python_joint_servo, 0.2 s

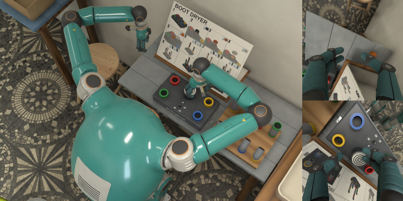R joints 111 56 -73 118 97 -88 -54, 414 -75 154, 1 1 -100, -78 63 0, 46, tips 0 -33 146, 12 31 146, -12 31 146. L joints 99 86 -74 108 -82 80 67, 485 304 125, 1 -5 -100, 93 38 -1, 41, tips 0 29 145, 12 -29 146, -12 -29 146. Torso joints 405. Base. Camera -291 -485 1701, 31 32 -89, 63 -77 -6
right.servo_j([1.939, 0.969, -1.270, 2.063, 1.687, -1.543, -0.938])
right.gripper.move(0.046)
right.move_thumb(0.000, -0.033, 0.146)
right.move_index(0.012, 0.031, 0.146)
right.move_middle(-0.012, 0.031, 0.146)
left.servo_j([1.725, 1.498, -1.297, 1.890, -1.423, 1.405, 1.175])
left.gripper.move(0.041)
left.move_thumb(0.000, 0.029, 0.145)
left.move_index(0.012, -0.029, 0.146)
left.move_middle(-0.012, -0.029, 0.146)
torso.move(0.405)
base.move(0.000, 0.000, 0.000)

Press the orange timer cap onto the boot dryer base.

right.servo_j([1.932, 1.143, -1.256, 2.154, 1.742, -1.543, -1.017])
right.gripper.move(0.050)
right.move_thumb(0.000, -0.034, 0.146)
right.move_index(0.012, 0.032, 0.146)
right.move_middle(-0.012, 0.032, 0.146)
left.servo_j([1.729, 1.388, -1.345, 1.668, -1.425, 1.361, 0.946])
left.gripper.move(0.046)
left.move_thumb(0.000, 0.032, 0.145)
left.move_index(0.012, -0.031, 0.146)
left.move_middle(-0.012, -0.031, 0.146)
